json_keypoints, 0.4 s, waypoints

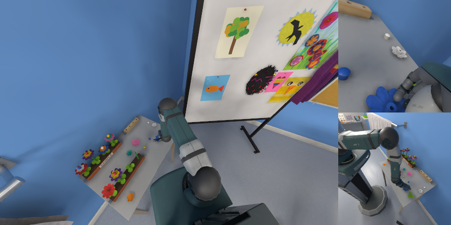R 552 64 6, 4 20 -98, 98 -19 0, 11, tips 18 28 107, 18 65 108, 6 43 74. Base. Camera 15 148 962, 64 -21 -74, -32 -95 0
{"arm": {"points": [547.9, 39.3, 122.9, 537.3, 66.7, 5.5, 567.6, 60.8, 5.5], "thumb": [17.7, 28.3, 106.8], "index": [17.9, 65.1, 107.9], "middle": [6.5, 43.4, 73.9]}, "base": [0.0, 0.0, 0.000]}

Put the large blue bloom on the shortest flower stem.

{"arm": {"points": [547.9, 39.5, 120.3, 539.5, 66.3, 2.9, 565.8, 61.2, 2.9], "thumb": [17.7, 33.3, 106.8], "index": [17.9, 60.1, 107.9], "middle": [6.5, 43.4, 74.0]}}
